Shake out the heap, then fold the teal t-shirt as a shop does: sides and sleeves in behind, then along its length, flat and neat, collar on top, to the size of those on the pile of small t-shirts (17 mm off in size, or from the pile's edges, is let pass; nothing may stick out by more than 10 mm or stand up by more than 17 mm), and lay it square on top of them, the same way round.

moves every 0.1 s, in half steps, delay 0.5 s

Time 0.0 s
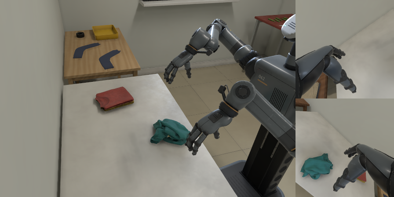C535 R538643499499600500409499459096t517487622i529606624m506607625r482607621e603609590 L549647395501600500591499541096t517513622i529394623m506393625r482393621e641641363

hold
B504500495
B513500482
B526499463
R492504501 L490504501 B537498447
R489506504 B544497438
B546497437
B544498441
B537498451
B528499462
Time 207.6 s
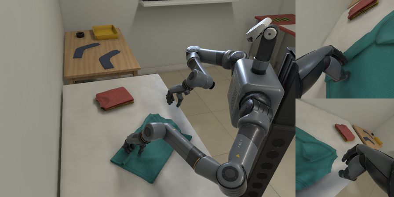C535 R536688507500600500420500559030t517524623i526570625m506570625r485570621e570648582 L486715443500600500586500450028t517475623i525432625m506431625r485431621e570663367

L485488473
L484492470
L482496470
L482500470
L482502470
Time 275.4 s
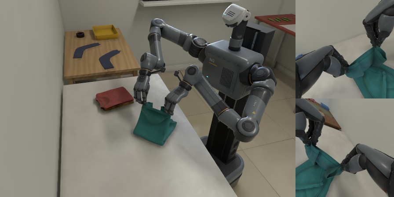C535 R494675493504598479459483410000t515541624i524549624m506551625r487548621e513617613 L525677475480598495564517575000t516463624i524450625m506450625r487452621e607670435

R501522504499504496500 L506520511
R503526508497506497500 L506524513503498501500
R506528511497506497500 L507528515503498501500
R506528511499504496500 L509530516501498502500
R504528513499504496500 L510528518501498502500
R507526515497506497500 L510526518501498502500
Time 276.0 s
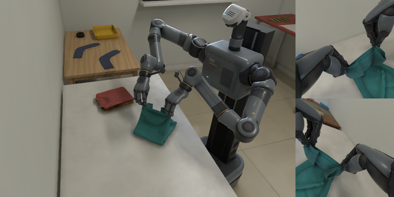C535 R494678493505598479458483411000t515541624i524549624m506551625r487548621e513618613 L525679476479598495563518576000t516463624i524450625m506450625r487452621e608671435

R509524516496506499500 L511526520499500503500
R511524522496506499500 L511524522
R512524523496506499500 L511524522499500503500
R514522523496506499500 L513524521497500503500e499506504
R514524523496504499500 L513524521e497504505
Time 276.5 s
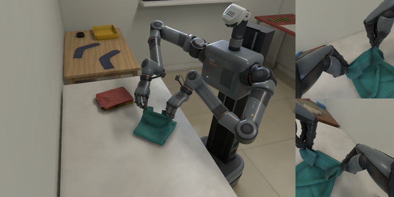C535 R495685496507597477453483413000t515541624i524549624m506551625r487548621e513622616 L528687480477597496561517577000t516463624i524450625m506450625r487452621e609675437

R511524522496502499500 L511524522496500501500
R511524520494502502500 L511526522497500503500
R511526520494500502500 L511526520497500503500
R511526520494500502500 L511524520495500504500
R511526522495500504500 L511524522495500504500
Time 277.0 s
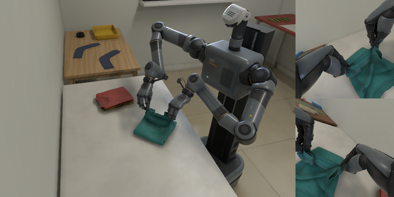C535 R498692502506596472448480417000t515541624i524549624m506551625r487548621e516625621 L531694486475597494561521576000t516463624i524450625m506450625r487452621e610678439

R511524522495500504500 L511526522495500504500
R510520518494500502500 L510524518495500504500
R509518516494500502500 L509520516497500503500
R506516513 L508514512497500503500
R505512509496500501500 L504510507
